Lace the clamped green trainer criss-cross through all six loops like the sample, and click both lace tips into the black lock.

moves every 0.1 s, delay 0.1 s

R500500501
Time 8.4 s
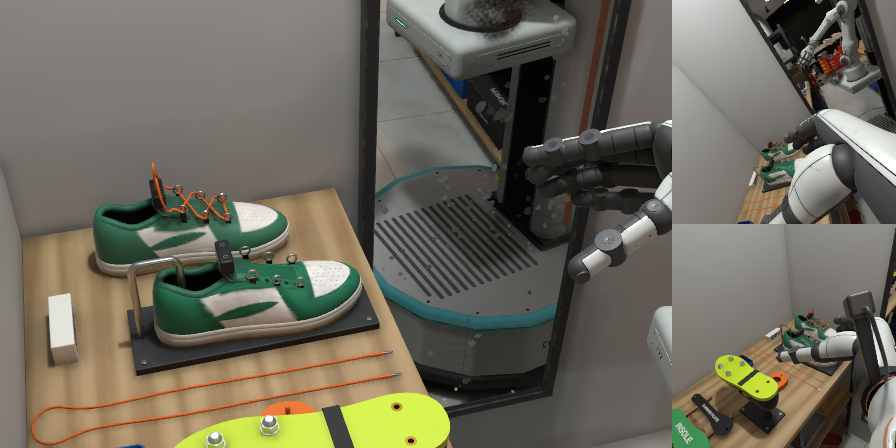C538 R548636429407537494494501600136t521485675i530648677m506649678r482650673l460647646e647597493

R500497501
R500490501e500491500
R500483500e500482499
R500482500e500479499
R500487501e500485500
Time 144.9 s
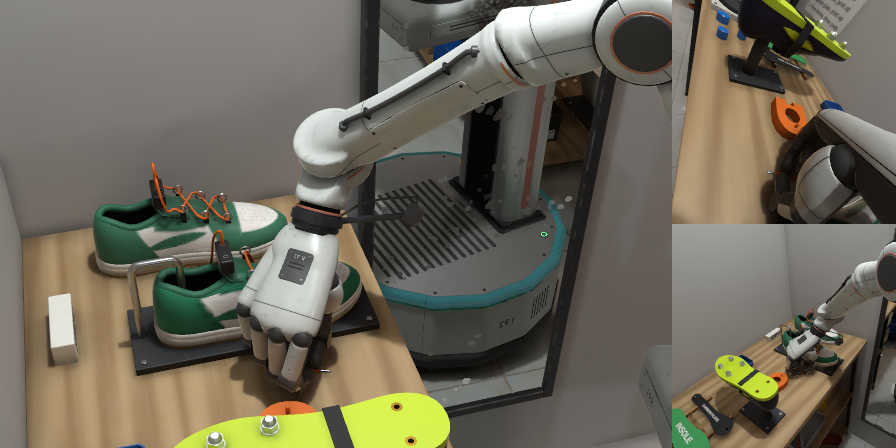C538 R487729464500600499458500409000t524554655i526579656m509562605r486557594l470556584e572605462

Rt500504500i500496501
Rt500504500i500496501
Rt500502498i500498499
Rt501508495i502492495m500500497r500501497l501500497
Rt502515491i503486491m500500495r500500496l501501496
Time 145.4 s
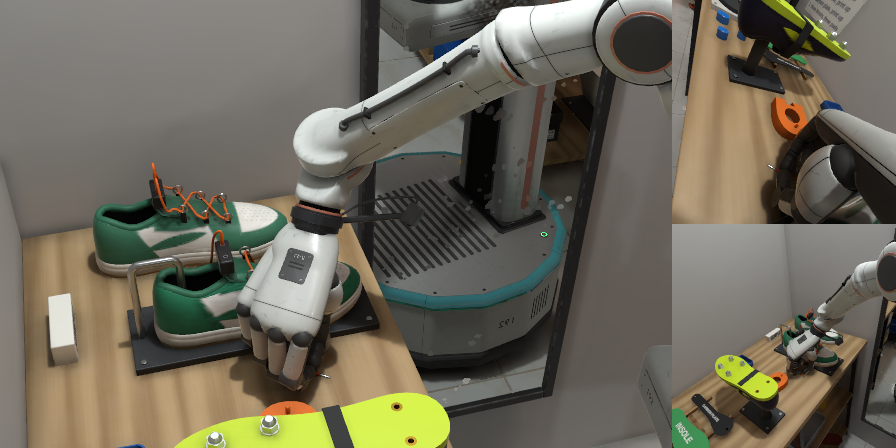C538 R487729464500600500458500409000t525557654i527576656m509562604r486557593l470556584e572605462

Rt502517490i503484490r500500496
Ri503483490m500500495r500500496l501501496
Rt502517490m500500496r500500496
Rm500500496r500501496l501501497
Rm500500496r500501496l500501497
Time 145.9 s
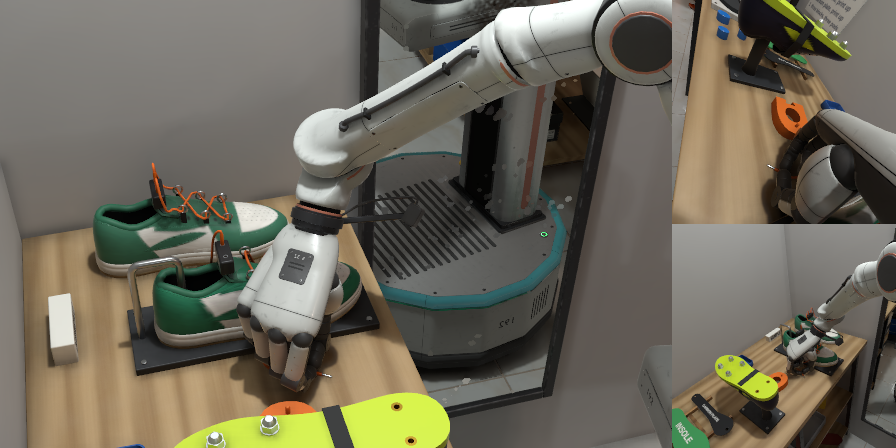C538 R487729464500600500458500409000t525558654i527576656m509562597r486557587l470557578e572605462

R501494500m500500496r500501496l500501497
R501481500m500500496r500501496l500501497
R502466501m500501496r500501496l500501497
R503455503500501501500
R505449508498504502500t503518490m500502498r499502498l500501498
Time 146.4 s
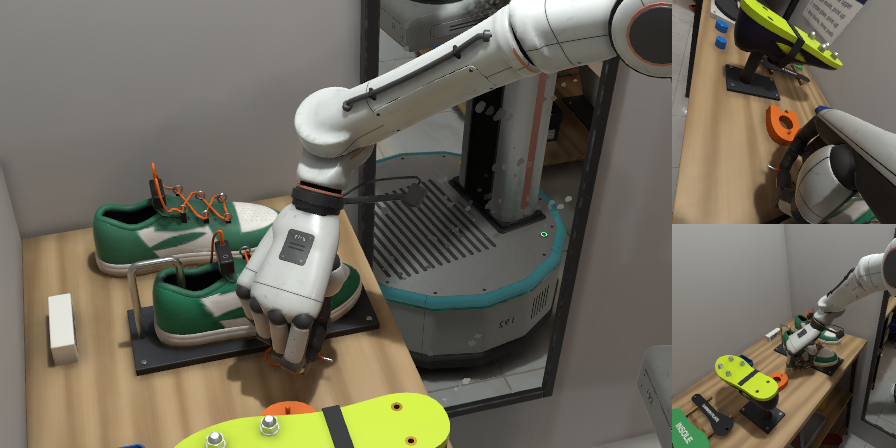C538 R488716465499600500458500409000t525558654i527576656m509563590r486558581l469559573e578600460

R508448514496508503500
R511451518493512504500
R513452519492514505500t502518490i503483490m500500499r500502499
R512451520492516507500
R512452520492518508500
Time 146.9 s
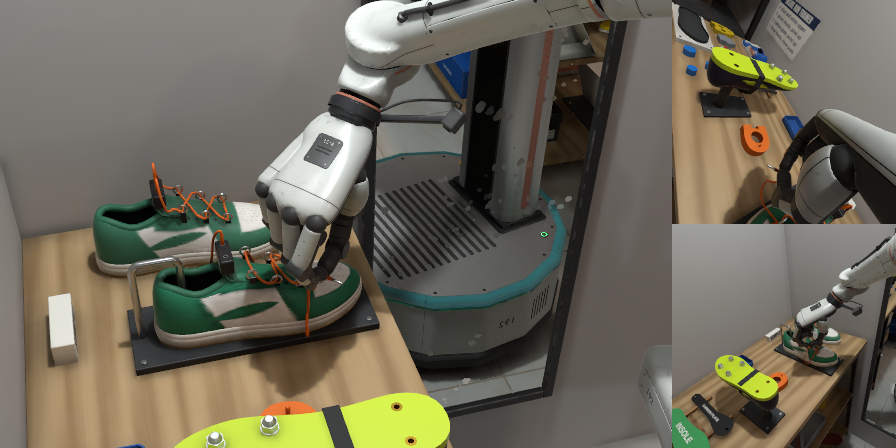C538 R493689473488599490439485422000t524558654i526576656m509564589r486561579l469560572e596591457

R508452521491519509500
R502453523492520510500
R497456525493520511500
R494456525494520512500
R492461527495520512500
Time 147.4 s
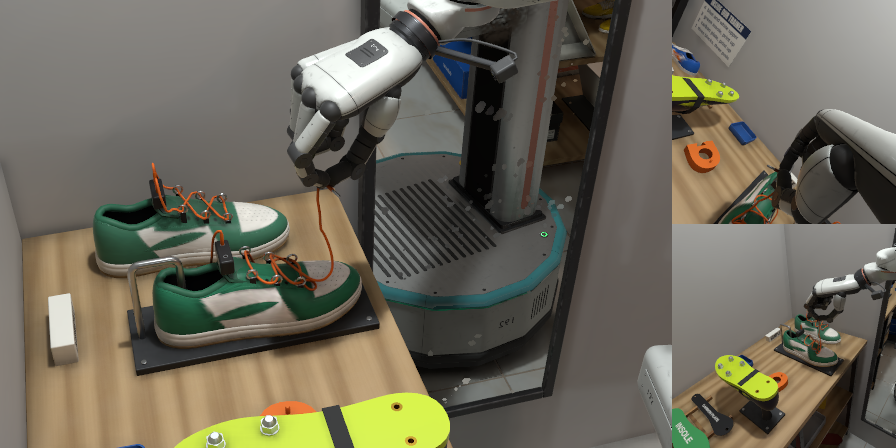C538 R492663486463592486421461452000t524558654i526576656m509564589r486561579l469560572e612586450

R488468530496520512500
R482485533497519512500
R476505534498517511500
R473522535499516510500
R473529534500515509500
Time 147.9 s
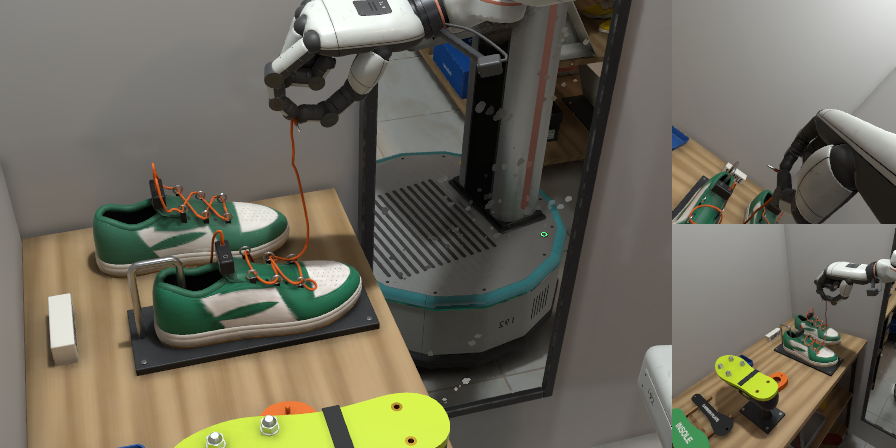C538 R480658504442581497420442482000t524558654i526576656m509564589r486561579l469560572e611586452

R478536525501511507500
R486545510501507504500
R492552498
R495554493
R496551489
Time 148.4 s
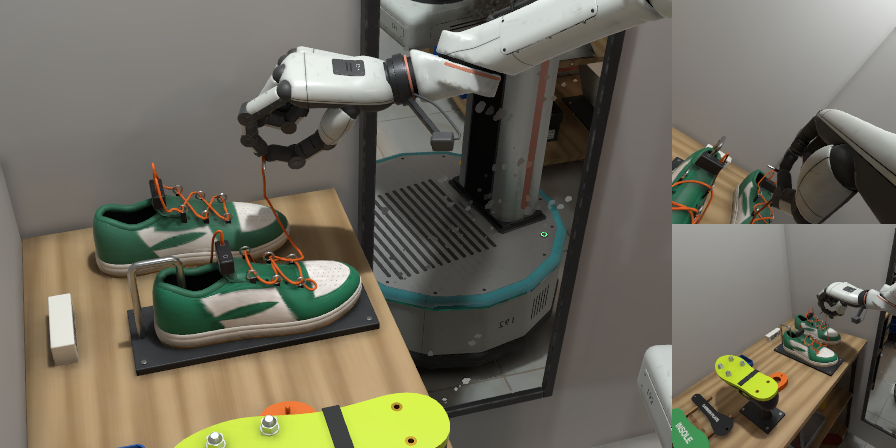C538 R472682510437577504423437490000t524558654i526576656m509564589r486561579l469560572e599591461

R496546481
R497537472
R499524464
R499513464
R496507471
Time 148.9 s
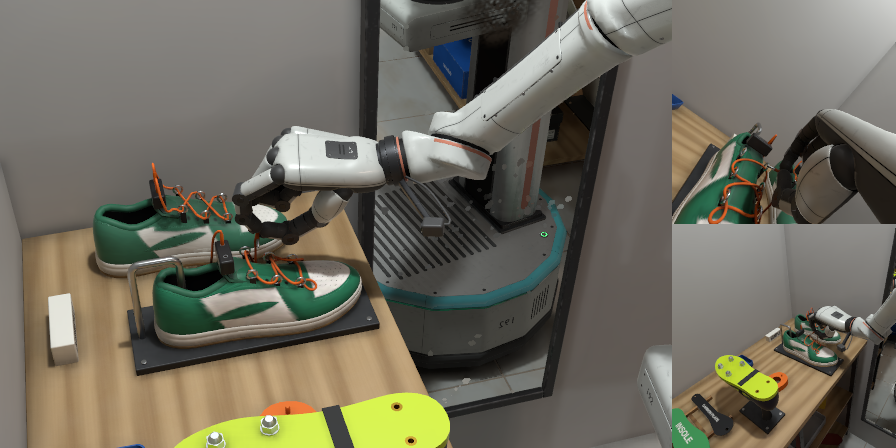C538 R470699496436577505423437491000t524558654i526576656m509564589r486561579l469560572e592594462

R495504483
R498501493
hold
hold
hold
hold
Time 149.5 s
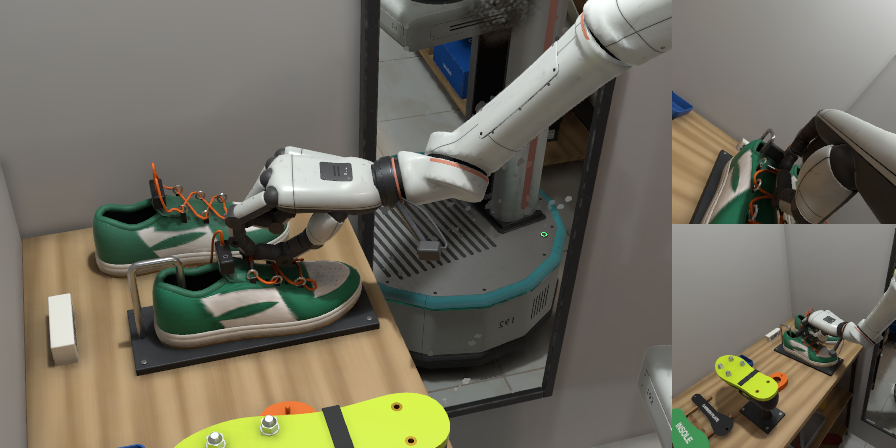C538 R468700491436577505423437491000t524558654i526576656m509564589r486561579l469560572e591594460

hold
R503487505
R504474510
R504461515500499497500
R502453517500499494500
R501451519500499492500
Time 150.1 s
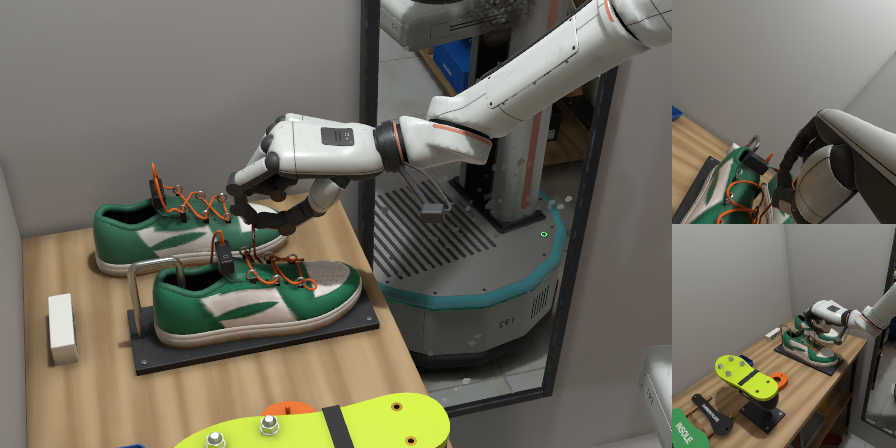C538 R470686497440580504420440490000t524558654i526576656m509564589r486561579l469560572e599590457

R500451520500499491500
R499452520500499491500
R498452519500499491500
R498452519500499491500
R499451520500499492500
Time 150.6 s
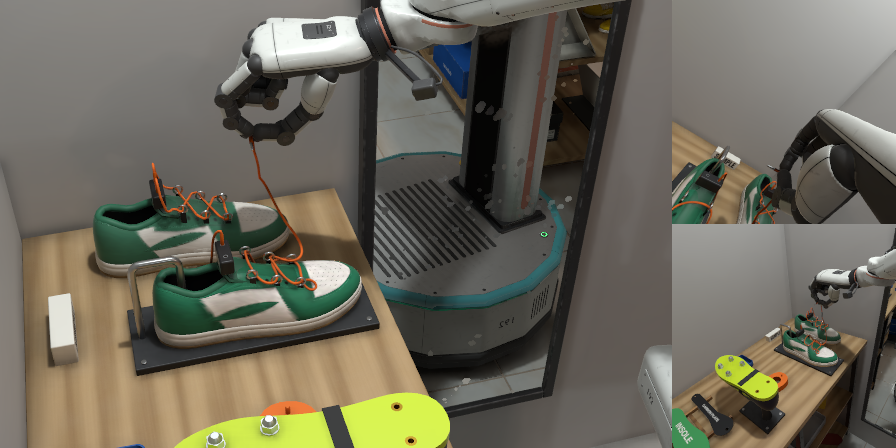C538 R470660508454589502412455488000t524558654i526576656m509564589r486561579l469560572e604588455

R500453520500500495500
R501459517
R501467513
R500475510
R500484505
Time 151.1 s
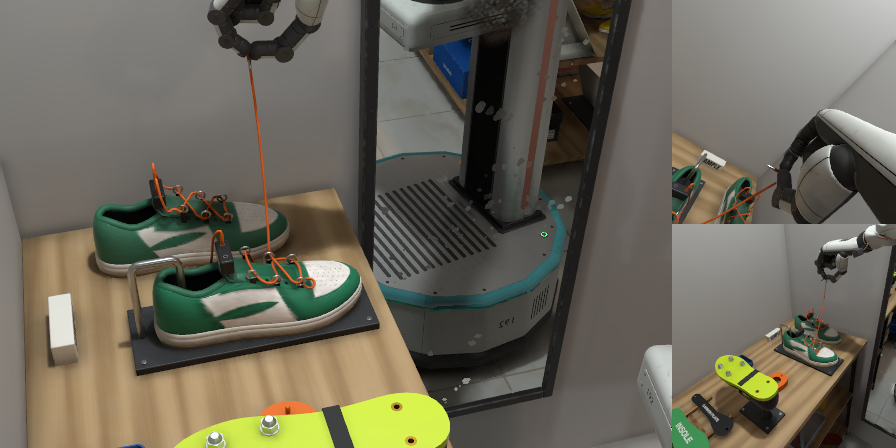C538 R470640517459591502409459488000t524558654i526576656m509564589r486561579l469560572e603589458

hold
hold
hold
R501499500
hold
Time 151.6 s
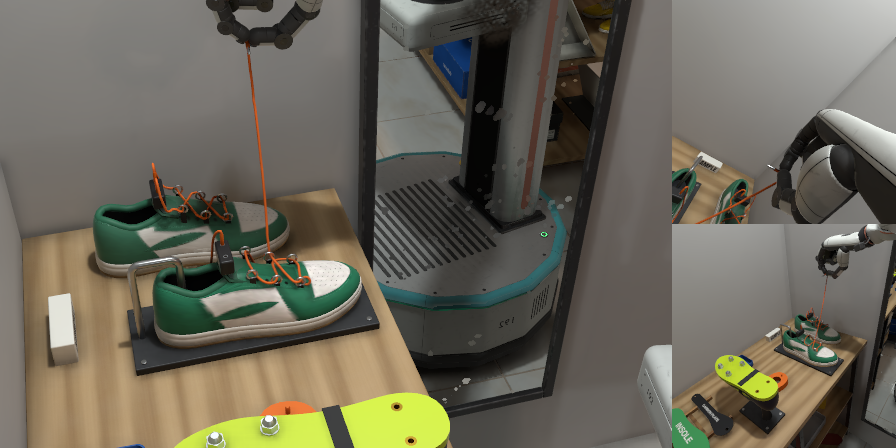C538 R470639517459591502409459488000t524558654i526576656m509564589r486561579l469560572e603589458

hold
R501499499
hold
hold
hold
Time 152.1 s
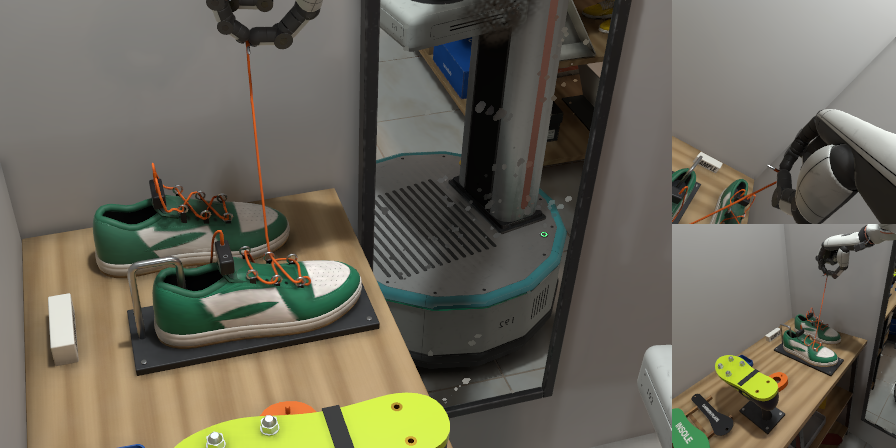C538 R470639518459591502409459488000t524558654i526576656m509564589r486561579l469560572e603589458

hold
hold
hold
R501494500500500499500
R501489500t503521488i504480488
R502486500i504480487
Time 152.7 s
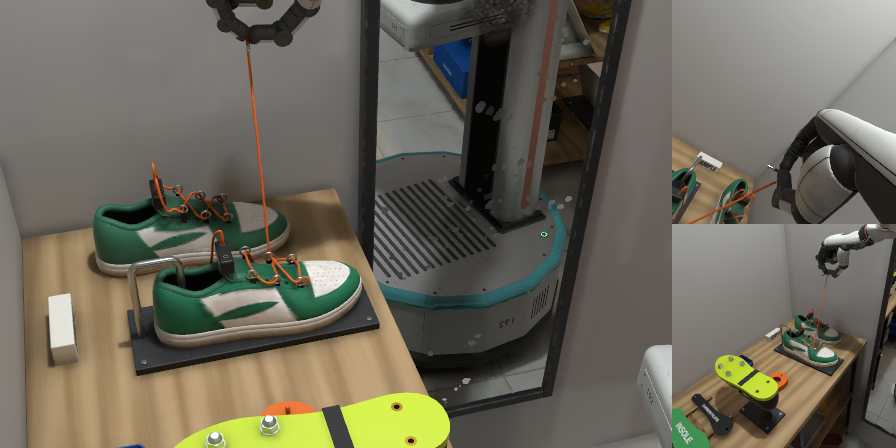C538 R470637518460591502409460488000t524558655i526576657m509564589r486561579l469560572e603589458

R502487500
R502486500t503522487i504479486
R501487499
R501488499
R501489500
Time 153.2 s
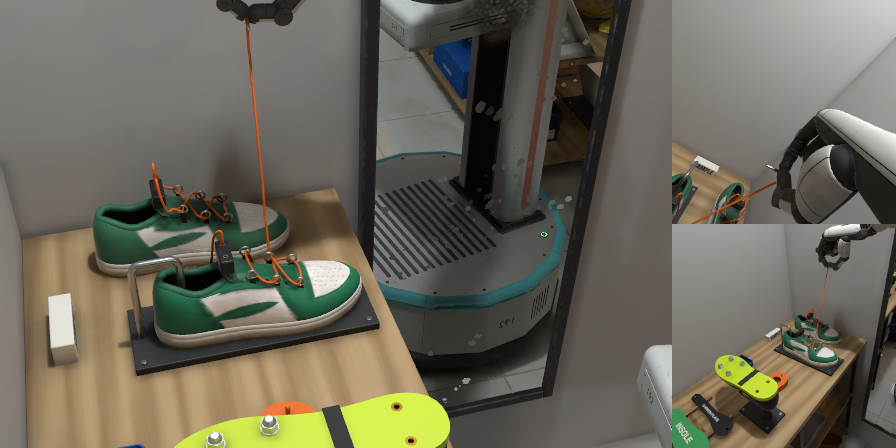C538 R470630518460592502409460488000t525558655i527576657m509564589r486561579l469560572e603589458

hold
hold
R501499499
hold
hold
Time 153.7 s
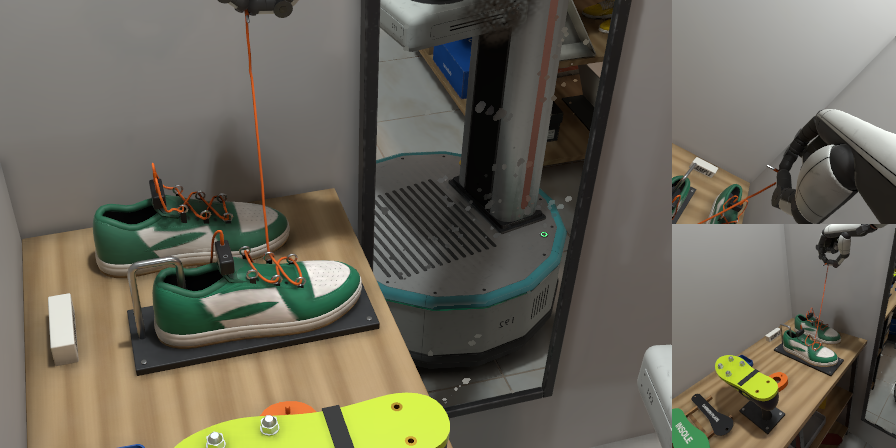C538 R470629518460592502409460488000t525558655i527576657m509564589r486561579l469560572e603589458

hold
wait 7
R501515498
R500531498
R498543498500500502500
R498547498500500505500
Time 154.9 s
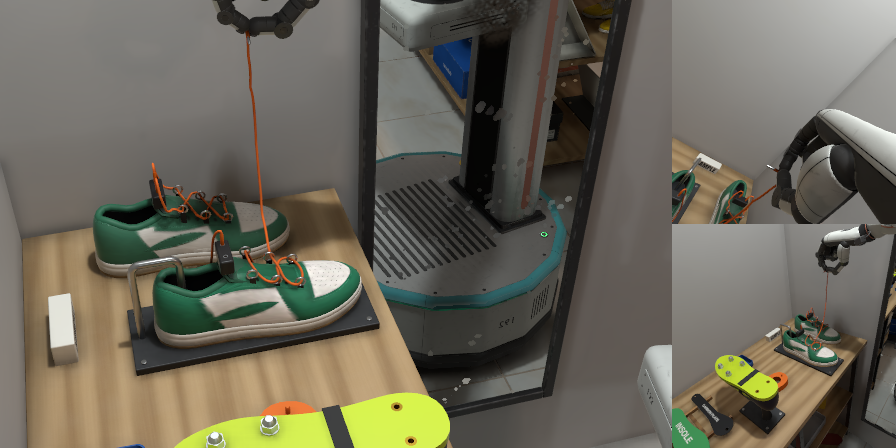C538 R470640517459591502410459488000t524558655i527576657m509564589r486561579l469560572e603589458

R499550498500501506500
R500551498500501507500
R500550498501501508500
R500550498501501509500
R500551497500501509500
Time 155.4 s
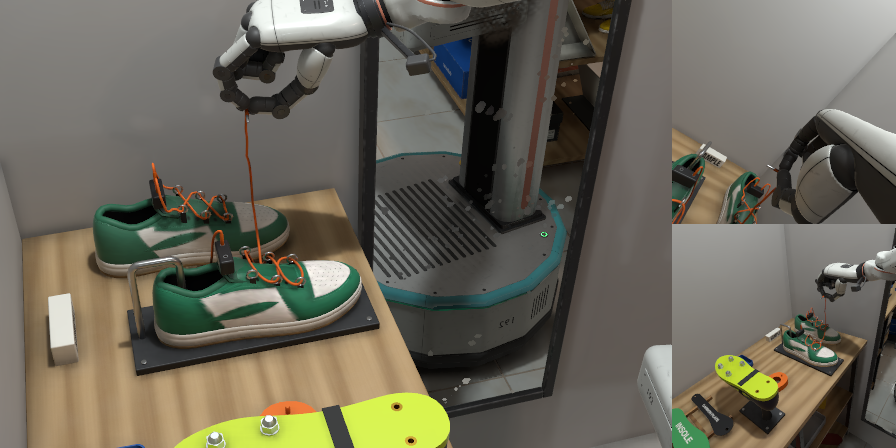C538 R468665516448585503415448489000t524558655i527576657m509564589r486561579l469560572e601590459

R500551495500501508500
R500549492500501506500
R502548487500501505500
R504540477
R507530467
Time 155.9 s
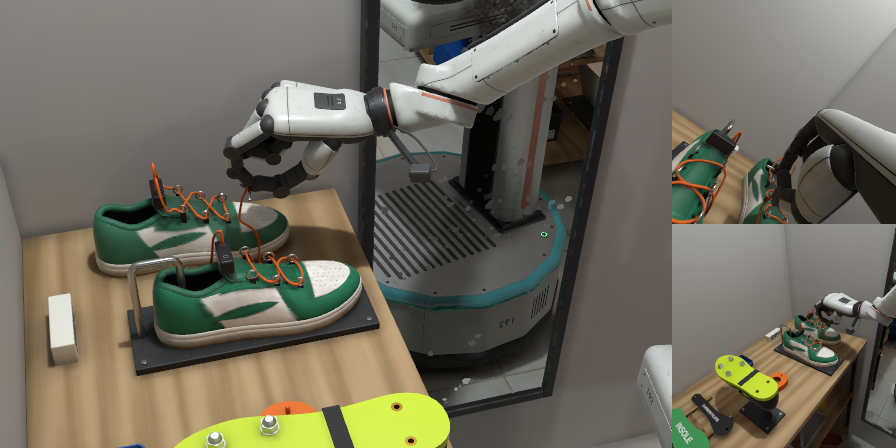C538 R467692512437578504422438491000t524558655i527576657m509564589r486561579l469560572e593595466

R509519461
R508511459
R503506466
R497505476
R496503488
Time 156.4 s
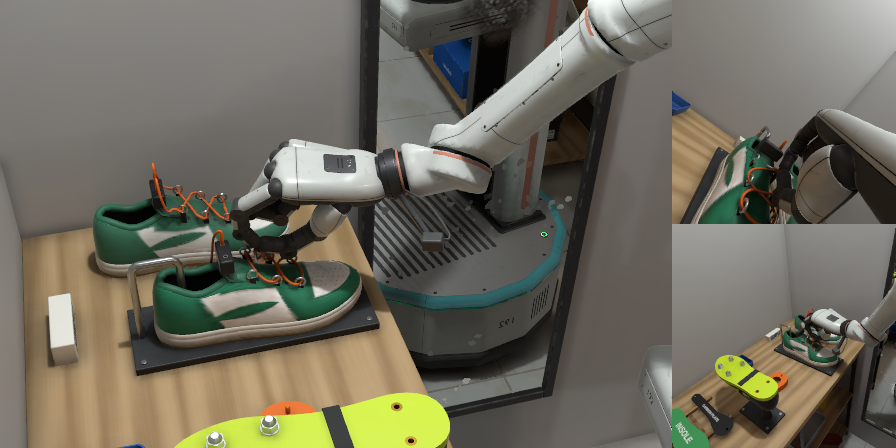C538 R469700492437578505422438491000t524558655i527576657m509564589r486561579l469560572e591593460

R499500496
hold
hold
hold
hold
R501498498502499501500
